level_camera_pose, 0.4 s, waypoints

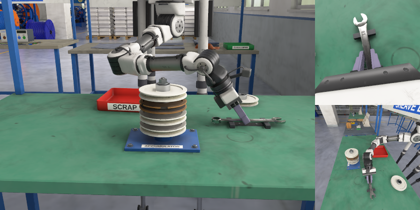R 279 337 916, 58 81 -3, -5 1 -100, 19. Base. Camera 358, 0 30 95, 100 1 0
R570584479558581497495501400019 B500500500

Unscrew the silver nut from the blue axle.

R570585479558581498495501400040
